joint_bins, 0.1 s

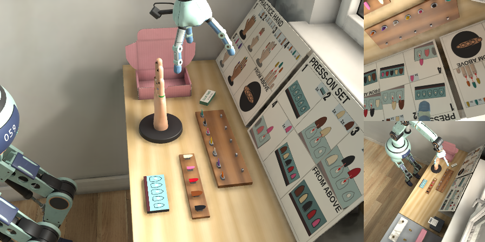R joints -6 22 84 1 52 -46, 571 73 289, 21 6 -98, 61 77 17, 142, tips 0 -81 147, 70 41 147, -71 41 147. Torso joints 228. Camera 586 -786 747, -5 78 -62, 100 8 2

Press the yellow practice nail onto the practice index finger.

128 128 128 128 128 128 255 128 128 128 128 128 128 128 128 128 128
